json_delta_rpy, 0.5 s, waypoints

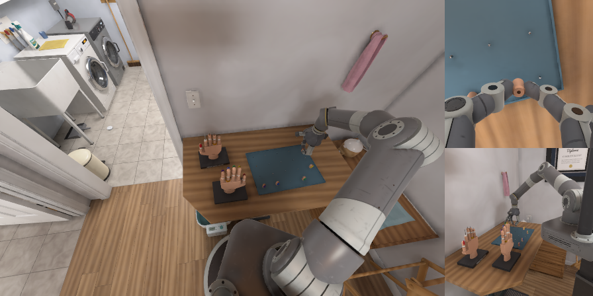R 722 -87 74, 4 1 -100, 98 20 5, 10, tips 0 -18 175, 30 109 170, 0 15 177, -30 107 170. Base. Head 20 54. Camera 9 182 880, 55 20 -81, 34 -94 0

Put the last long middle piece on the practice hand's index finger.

{"arm": {"position": {"x": -39.7, "y": 93.8, "z": 61.4}, "rotation": {"roll": 0.0, "pitch": 0.3, "yaw": 0.3}, "grip": 0.00, "thumb": {"thumb_x": 0.0, "thumb_y": 7.3, "thumb_z": -2.9}, "index": {"index_x": 0.0, "index_y": -1.3, "index_z": 0.9}, "middle": {"middle_x": 0.0, "middle_y": -12.4, "middle_z": -5.0}, "ring": {"ring_x": 0.0, "ring_y": -7.6, "ring_z": 4.6}}}
